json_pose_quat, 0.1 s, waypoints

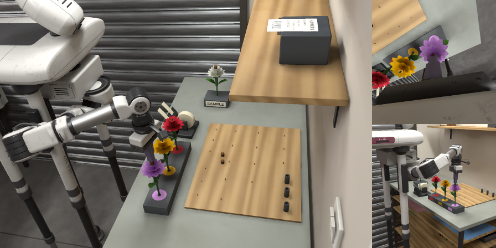R 500 -180 222, 0 0 -100, -24 -97 0, 0. Base. Camera 910 -976 997, -26 76 -60, 96 25 -10
{"arm": {"position": [0.500, -0.180, 0.222], "rotation": [0.000, -0.993, 0.121, 0.001], "gripper": 0.000}, "base": [0.000, 0.000, 0.000]}

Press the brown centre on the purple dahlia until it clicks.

{"arm": {"position": [0.506, -0.185, 0.220], "rotation": [0.001, -0.993, 0.121, 0.002]}, "base": [0.001, 0.000, 0.000]}
